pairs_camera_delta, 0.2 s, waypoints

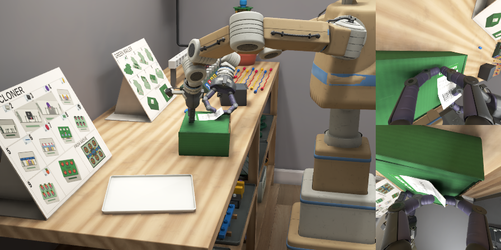R 104 -38 1880, -19 88 -45, 98 21 0, 13, tips 0 -15 130, 0 15 130. L 10 -28 1835, -4 61 79, -6 -79 61, 0, tips 0 12 144, 0 -4 144. Base. Camera 1409, 0 -96 -29

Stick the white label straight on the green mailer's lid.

R: position x=-6 y=-12 z=-6 rotation rx=-0.4 ry=-12.4 rz=+19.4 grip=-2 thumb thumb_x=+0 thumb_y=+4 thumb_z=+0 index index_x=+0 index_y=+1 index_z=+0 | L: position x=+2 y=-12 z=-7 rotation rx=-0.1 ry=+0.8 rz=+0.3 grip=+1 thumb thumb_x=+0 thumb_y=+4 thumb_z=+1 index index_x=+0 index_y=-6 index_z=+3 | base forward=+0 left=+0 turn_left=+0.0
